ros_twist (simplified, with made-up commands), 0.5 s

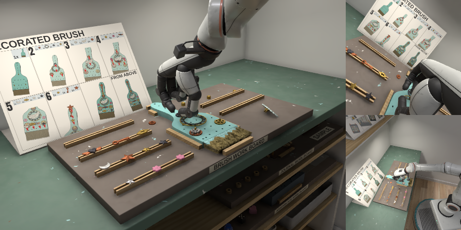R 529 -340 871, 2 -1 -100, 92 -39 3, 7, tips 24 46 154, 25 88 157, 9 61 102, -14 58 92, -31 56 82. Base. Camera 183 320 1205, 44 -80 -41, -89 -46 -4

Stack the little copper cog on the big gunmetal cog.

twist: {linear: {x: 0.150, y: -0.044, z: -0.042}, angular: {x: 0.00, y: 0.00, z: 0.00}}
gripper: {position: 0.007}
thumb: {thumb_x: 0.000, thumb_y: 0.000, thumb_z: 0.000}
index: {index_x: 0.000, index_y: 0.000, index_z: 0.000}
middle: {middle_x: 0.000, middle_y: 0.002, middle_z: 0.004}
ring: {ring_x: 0.000, ring_y: 0.000, ring_z: 0.000}
little: {little_x: 0.000, little_y: 0.000, little_z: 0.000}
cmd_vel: {linear: {x: 0.000, y: 0.000}, angular: {z: 0.000}}
